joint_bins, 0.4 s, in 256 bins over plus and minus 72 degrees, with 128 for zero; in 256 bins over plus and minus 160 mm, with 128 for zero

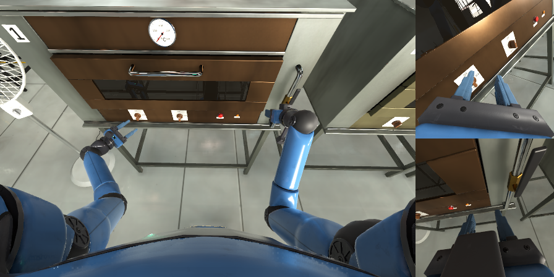R joints 12 12 125 11 -88 -7, 598 -278 1195, 76 4 -65, 2 -100 -3, 47. L joints 41 21 63 81 -72 47, 625 415 1046, 84 -51 -18, -50 -60 -62, 47. Torso joints 821. Camera 101 1 1734, 55 1 -83, 2 -100 0

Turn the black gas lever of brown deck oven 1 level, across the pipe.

145 121 132 145 149 113 127 122 113 131 159 163 146 127 128
